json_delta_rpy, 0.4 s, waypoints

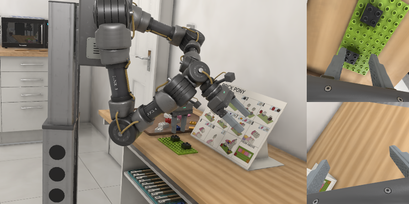R 502 -346 252, 75 -22 -63, -42 -89 -19, 110. L 372 89 70, 0 0 -100, -83 -56 0, 42. Base. Camera 112 -1443 566, 9 97 -24, 99 -7 7

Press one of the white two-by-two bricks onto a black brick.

{"right": {"position": {"x": -0.2, "y": -0.3, "z": -0.3}}, "left": {"position": {"x": -44.7, "y": 88.6, "z": -2.7}, "rotation": {"roll": 0.3, "pitch": 0.2, "yaw": 17.8}}}
